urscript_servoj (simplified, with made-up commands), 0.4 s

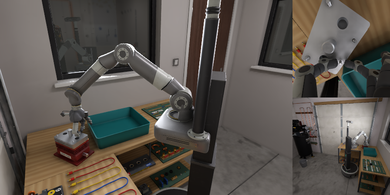R joints -12 47 5 85 -20 57 72, 665 174 148, 0 0 -100, 39 -92 0, 17, tips 0 -21 158, 30 118 163, 0 18 160, -30 118 162. Torso joints 833. Base. Camera -109 867 753, 37 -86 -35, -92 -40 0
servoj([-0.2179, 0.8162, 0.0901, 1.4820, -0.3494, 0.9874, 1.2482])
rq_move(227)
set_thumb([0.000, -0.021, 0.158])
set_index([0.030, 0.118, 0.163])
set_middle([0.000, 0.018, 0.160])
set_ring([-0.030, 0.118, 0.162])
set_torso([0.833])
set_base([0.000, 0.000, 0.0000])

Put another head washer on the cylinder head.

servoj([-0.1274, 0.7071, 0.0886, 1.6295, -0.3277, 0.9417, 1.1651])
rq_move(226)
set_thumb([0.000, -0.022, 0.158])
set_index([0.030, 0.125, 0.157])
set_middle([0.000, 0.019, 0.160])
set_ring([-0.030, 0.123, 0.158])
set_base([0.000, 0.000, 0.0002])
